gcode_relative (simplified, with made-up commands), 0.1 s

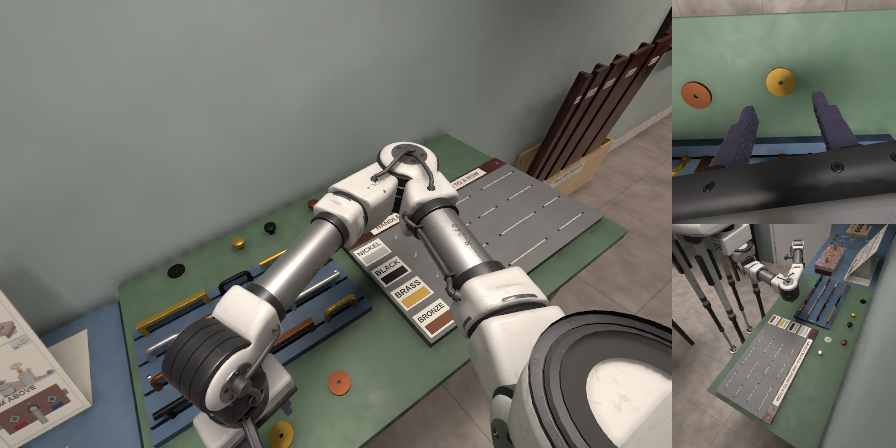R 457 234 91, 0 0 -100, -22 98 0, 55. Base. Camera 281 173 613, 63 -31 -71, -52 -85 -8

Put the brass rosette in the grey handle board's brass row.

G91 G1 X0.0 Y0.2 Z-10.5 A0.0 B0.2 C0.8 S54.5
